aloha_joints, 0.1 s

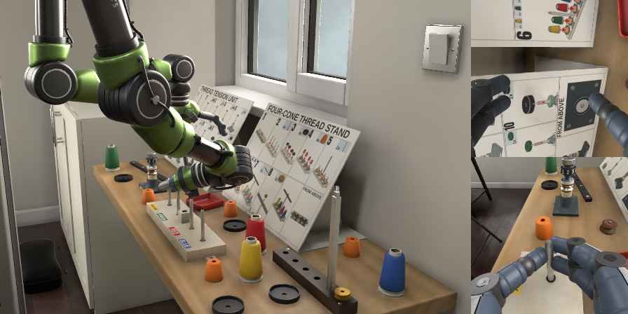R joints -30 11 51 60 -102 -21, 311 156 82, -21 89 -41, 97 24 4, 0, tips 0 -10 144, 12 7 146, -12 8 146. L joints 15 -12 111 0 -99 -15, 462 300 152, 64 0 -76, -76 0 -64, 81, tips 0 50 146, 12 -48 147, -12 -48 147. Torso joints 726. Base. Camera 28 -1095 513, 33 90 -27, 94 -34 1
[0.265, -0.213, 1.937, 0.000, -1.721, -0.267, 0.64, 0.000, 0.050, 0.146, 0.012, -0.048, 0.147, -0.012, -0.048, 0.147, -0.515, 0.195, 0.896, 1.039, -1.788, -0.369, 0.00, 0.000, -0.010, 0.144, 0.012, 0.007, 0.146, -0.012, 0.008, 0.146, 0.726, 0.000, 0.000, 0.000]

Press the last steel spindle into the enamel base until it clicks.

[0.265, -0.210, 1.934, 0.000, -1.722, -0.267, 0.64, 0.000, 0.050, 0.146, 0.012, -0.049, 0.147, -0.012, -0.049, 0.147, -0.517, 0.215, 0.838, 1.031, -1.768, -0.395, 0.00, 0.000, 0.014, 0.132, 0.012, -0.012, 0.135, -0.012, -0.014, 0.134, 0.726, 0.000, 0.000, 0.000]
